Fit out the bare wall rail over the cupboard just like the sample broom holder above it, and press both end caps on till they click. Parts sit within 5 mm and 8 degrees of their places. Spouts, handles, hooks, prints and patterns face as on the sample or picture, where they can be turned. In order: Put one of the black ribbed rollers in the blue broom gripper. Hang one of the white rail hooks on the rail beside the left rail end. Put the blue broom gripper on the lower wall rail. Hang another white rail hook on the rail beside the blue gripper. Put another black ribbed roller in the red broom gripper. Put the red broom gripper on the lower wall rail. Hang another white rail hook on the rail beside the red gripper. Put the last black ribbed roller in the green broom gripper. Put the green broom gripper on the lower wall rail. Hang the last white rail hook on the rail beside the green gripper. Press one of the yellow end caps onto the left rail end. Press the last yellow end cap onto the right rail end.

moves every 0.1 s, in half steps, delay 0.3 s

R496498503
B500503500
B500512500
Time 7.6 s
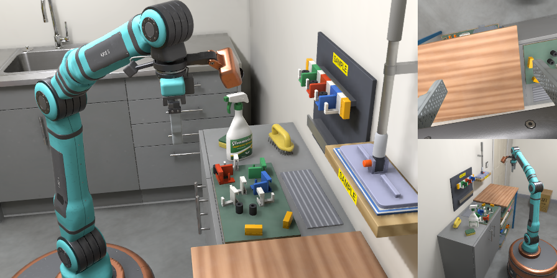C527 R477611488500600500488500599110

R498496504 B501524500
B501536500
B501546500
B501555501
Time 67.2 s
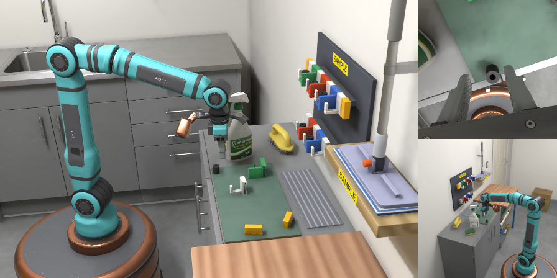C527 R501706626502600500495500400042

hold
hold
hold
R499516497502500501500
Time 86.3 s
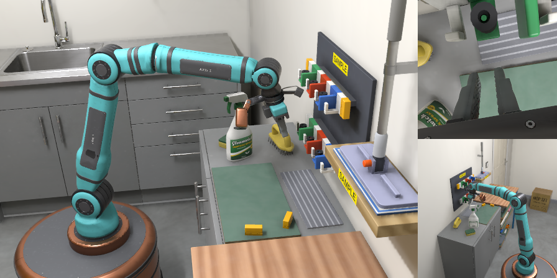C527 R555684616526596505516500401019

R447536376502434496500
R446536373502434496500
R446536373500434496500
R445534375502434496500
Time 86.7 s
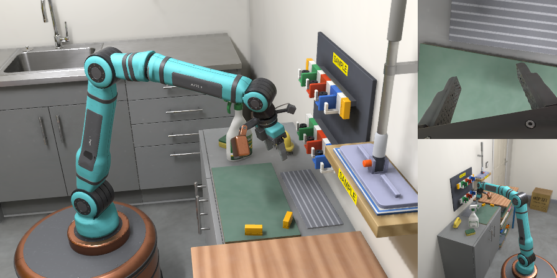C527 R547691593525596515550501413072

R445536375502434496500
R445534375501434498500
R444536372501436498500
R444536372503438499500
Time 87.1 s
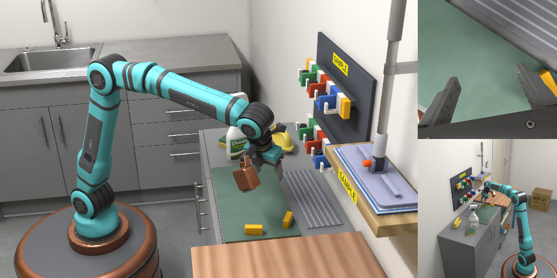C527 R538697571519595526580500440072

R444536372503444499500
R452536392503458499500
R462536420500474500500
R477534457500488500500
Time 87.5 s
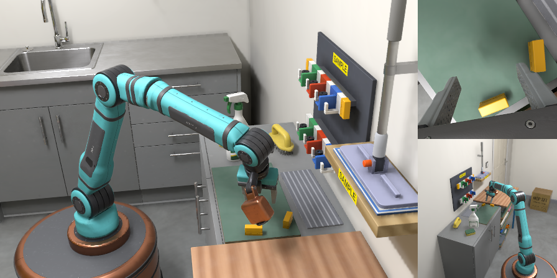C527 R528704549509594533597500475072

R489530481
R497518496
hold
hold
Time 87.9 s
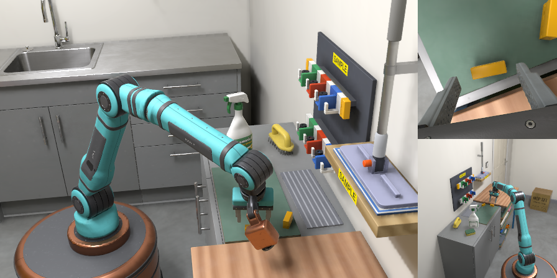C527 R522712535504594535600500491072

hold
R498516504
R499536506
R500548509
R500542509
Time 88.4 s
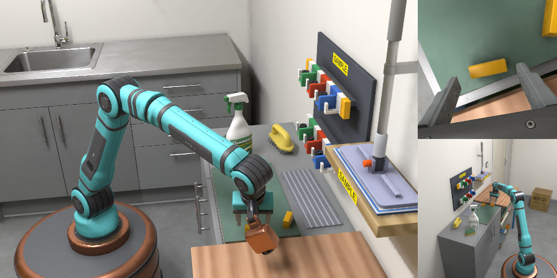C527 R523713535504594534600500490072

R499526506497500501500
R498512504498500499460
R499504502498500499460
R497500501500500500460
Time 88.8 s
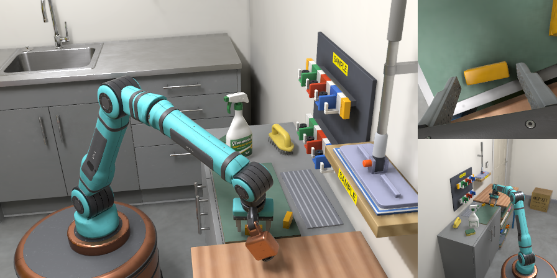C527 R523720536503594534600500490072

R497498501500500500490
R497494501500500500490
R497478501501498498490
R498458504500494496500
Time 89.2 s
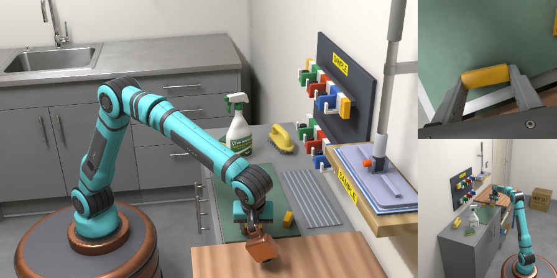C527 R523722536503594534600500490051

R500444509506474480500
R501444516512450463500
R500454522516432447500
R499468529516428438500
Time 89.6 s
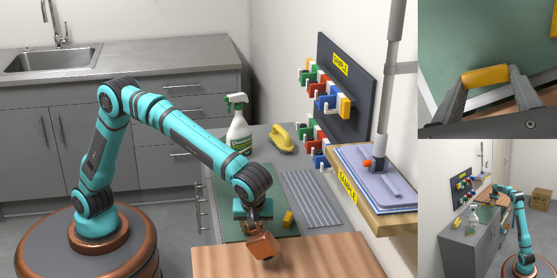C527 R523717537505594535600497495051

R496480534512428432500
R495488536508430428500
R496496538501434424500
R497500537498438420500
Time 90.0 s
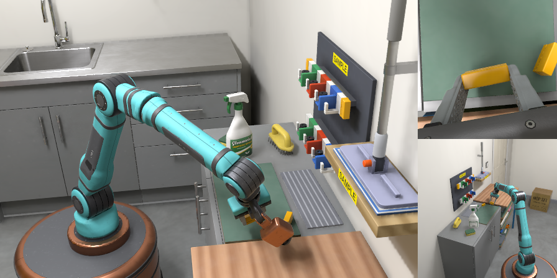C527 R523711540516587546590468529051

R495504536492442419500
R496506534486444417500
R496506534481448414500
R497508532478454412500
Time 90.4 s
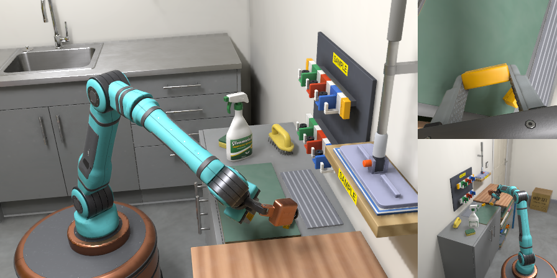C527 R523711546533576557549435558051

R498508530473458412500
R498508530466464413500
R498510530459468414500
R497512528456474415500
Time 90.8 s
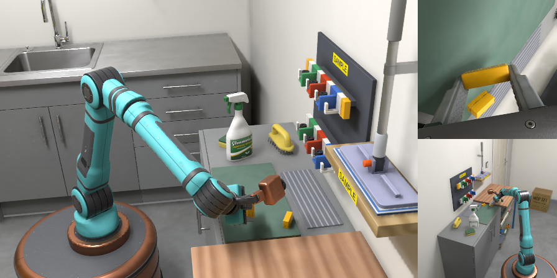C527 R522713552550561562493432573051

R497516523455480421500
R498520517459486432500
R500526509466490451500
R500526504476494468500
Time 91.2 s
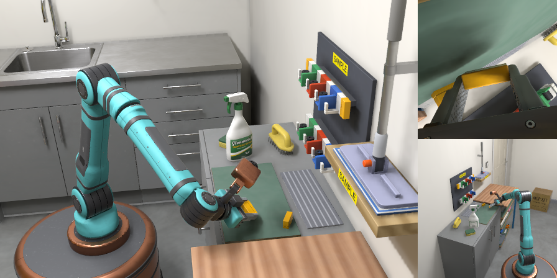C527 R522715557568543559448472580051

R499518502
R497508501495500493516
hold
R497498501498500499500
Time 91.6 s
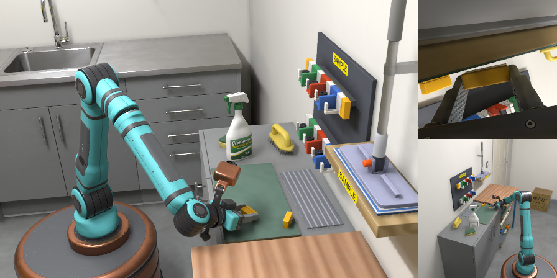C527 R523720558575535556441498580051

hold
hold
hold
R499480502
R499462502498500504500
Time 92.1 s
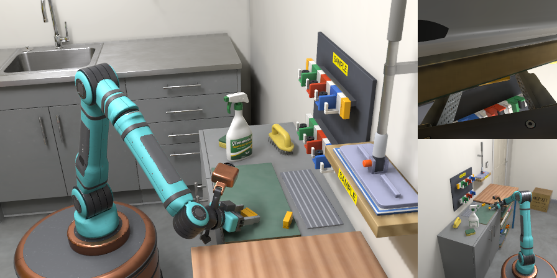C527 R522721558575535556440500580067

R498452504486500520500
R496458503471500539500
R498468504457500559500
R497478501448500570505
R498482499444500575500
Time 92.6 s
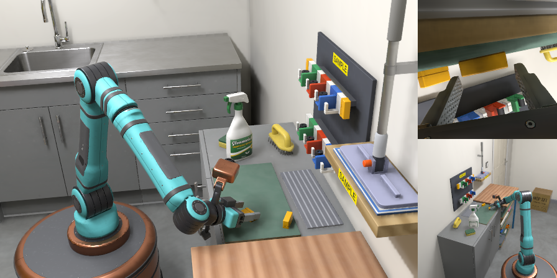C527 R522716558574538555440500580067

R496482498441502575500
R496482498441502575500
R496480500444502575500
R496486498449500568500
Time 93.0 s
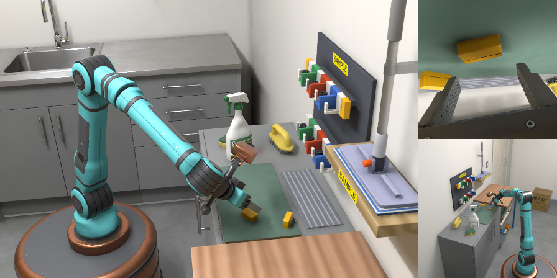C527 R522712559547581536440499580072

R496492498457500557500
R495504497467500542500
R492510498479500528500
R492510498490500515500
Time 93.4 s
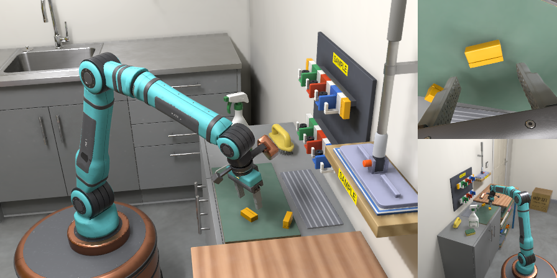C527 R522710558512599509441500581072

hold
R497500501499500502500
hold
hold
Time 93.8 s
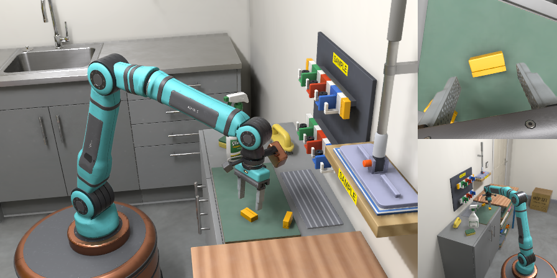C527 R522711558492599493441501581072

hold
hold
hold
R496500503
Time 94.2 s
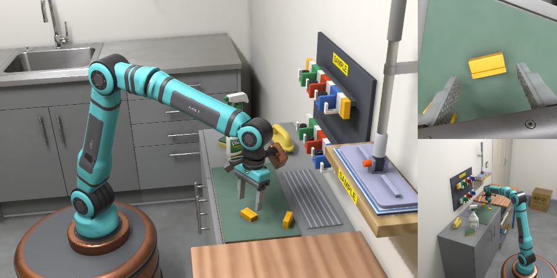C527 R522711558491599493441500581072

hold
hold
R499496502
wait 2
R498520499
R495542497
R496556495501500503500
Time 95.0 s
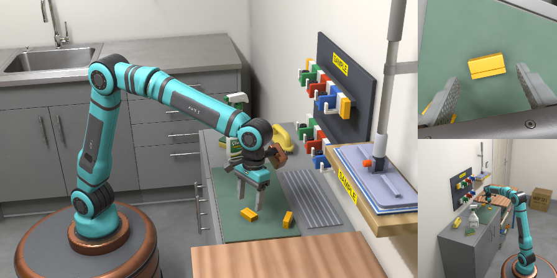C527 R522712558491599493441500581072

R495550497
R496534500
R496518500500500500460
R496504500499500497460
